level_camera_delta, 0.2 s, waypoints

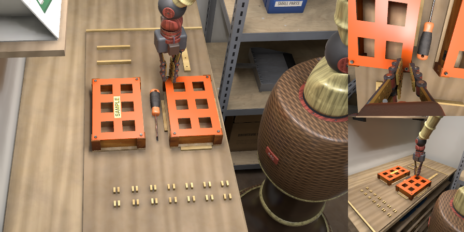R 42 1118 1148, 0 100 0, -96 0 -27, 15. Base. Camera 1208, 4 75 66, 100 -5 0

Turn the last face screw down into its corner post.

R503500502500441500500 B500500500
